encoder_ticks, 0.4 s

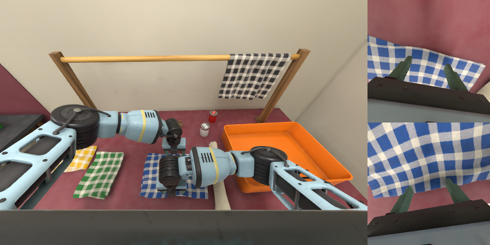R joints 69 7 -94 102 57 -89 95, 288 47 835, 0 0 -100, 2 -100 0, 76. L joints 94 11 -115 78 -92 62 -112, 467 46 833, -1 -1 -100, 0 -100 1, 76. Torso joints 502. Base. Head 0 45. Camera 116 0 1429, 71 0 -70, 0 -100 0
2831,2127,979,3209,2695,1033,3132,76,3112,2177,735,2935,1007,2751,779,76,502,0,0,2048,2049,2558

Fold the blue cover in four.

2815,2127,967,3189,2678,1053,3122,76,3099,2163,715,2909,1012,2728,770,76,502,0,0,2048,2049,2558
